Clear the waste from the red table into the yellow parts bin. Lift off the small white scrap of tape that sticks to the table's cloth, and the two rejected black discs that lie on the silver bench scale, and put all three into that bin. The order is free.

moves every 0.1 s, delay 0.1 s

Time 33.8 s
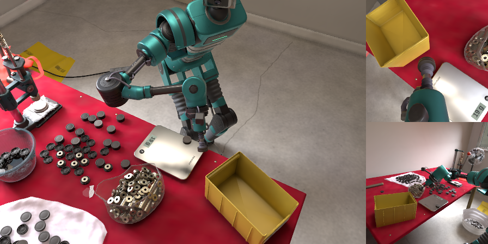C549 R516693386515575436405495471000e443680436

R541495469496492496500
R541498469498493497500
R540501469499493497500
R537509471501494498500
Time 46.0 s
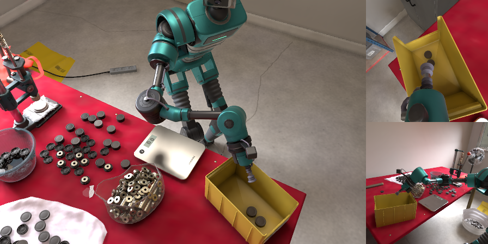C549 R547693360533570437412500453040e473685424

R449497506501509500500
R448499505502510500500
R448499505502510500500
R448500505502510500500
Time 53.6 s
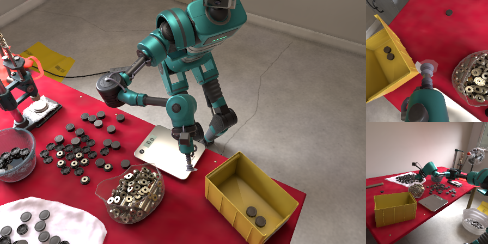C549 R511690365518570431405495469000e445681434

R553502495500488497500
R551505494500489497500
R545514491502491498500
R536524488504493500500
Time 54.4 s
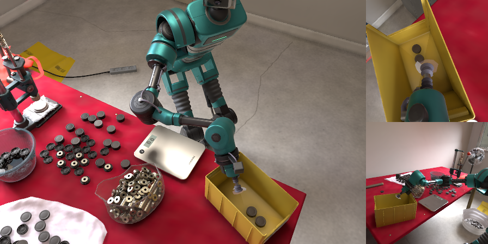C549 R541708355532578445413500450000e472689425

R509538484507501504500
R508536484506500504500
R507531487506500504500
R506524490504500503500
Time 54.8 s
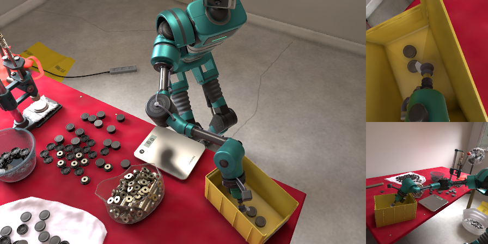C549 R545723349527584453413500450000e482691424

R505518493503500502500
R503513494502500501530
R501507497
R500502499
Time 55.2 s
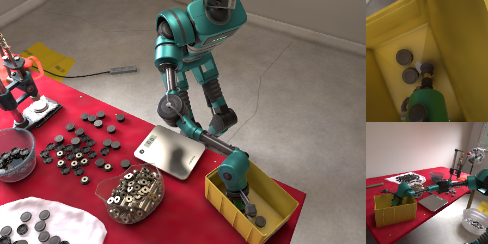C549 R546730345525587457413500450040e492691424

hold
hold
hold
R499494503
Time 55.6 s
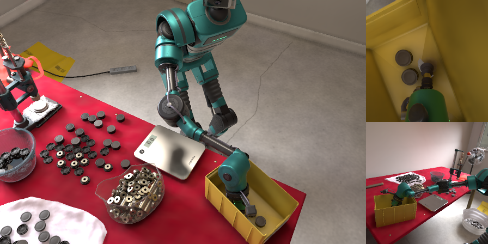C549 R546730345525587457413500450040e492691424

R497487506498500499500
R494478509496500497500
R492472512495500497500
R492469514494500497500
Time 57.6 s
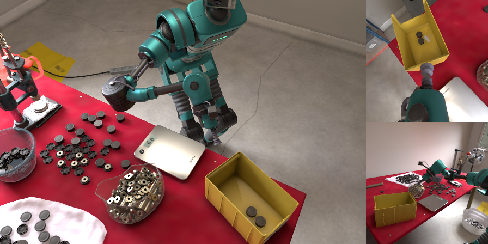C549 R525683384535571439413500451040e447681433

hold
hold
hold
hold
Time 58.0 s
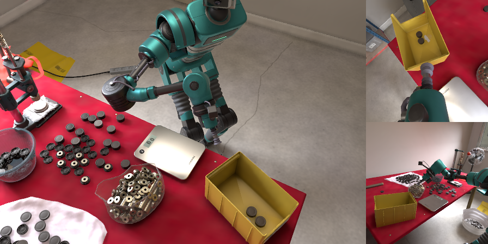C549 R525683384535571439413500451040e447681433

hold
hold
hold
hold
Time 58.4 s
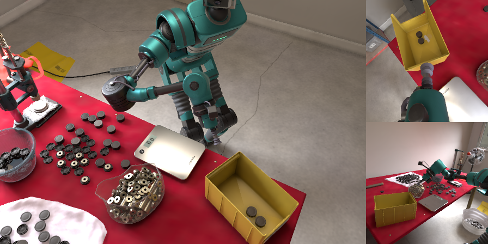C549 R525683384535571439413500451040e447681433

done
